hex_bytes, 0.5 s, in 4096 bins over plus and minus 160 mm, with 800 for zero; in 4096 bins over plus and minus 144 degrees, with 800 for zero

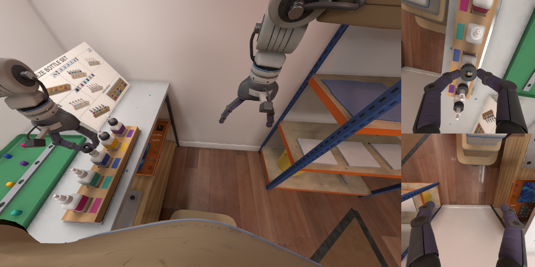R 141 310 288, 0 100 0, -99 0 11, 126, tips 0 -74 146, 0 74 147. L -376 372 236, 0 100 -2, -98 0 -20, 27, tips 0 23 146, 0 -21 146. Base. Camera 1376, 0 79 61, 100 0 0

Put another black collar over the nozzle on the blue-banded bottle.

7FE8048008008008000008008008008008008007F97FB85E800800800E5D800800800800800800800800800
